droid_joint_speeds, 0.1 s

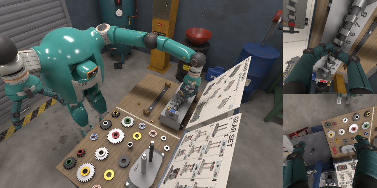R joints 125 85 -84 96 -62 107 131, 419 -320 1204, 0 1 -100, 0 100 1, 126, tips 0 -75 146, 12 74 147, -12 74 147. L joints 97 45 -78 31 -83 90 -145, 644 337 975, 0 -1 -100, -88 -48 0, 0, tips 0 8 144, 12 1 143, -12 -12 147. Torso joints 472. Base. Camera 901 -341 1629, -49 53 -70, 73 69 1

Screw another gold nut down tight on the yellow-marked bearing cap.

[0.00, -0.01, 0.00, -0.01, 0.00, 0.00, -0.01, 0.00, 0.000, 0.000, 0.000, 0.000, 0.000, 0.000, 0.000, 0.000, 0.000, 0.01, -0.06, 0.00, -0.11, -0.02, 0.01, -0.36, 1.00, 0.000, 0.000, 0.000, 0.000, 0.000, 0.000, 0.000, 0.000, 0.000, 0.000, 0.000, 0.000, 0.00]
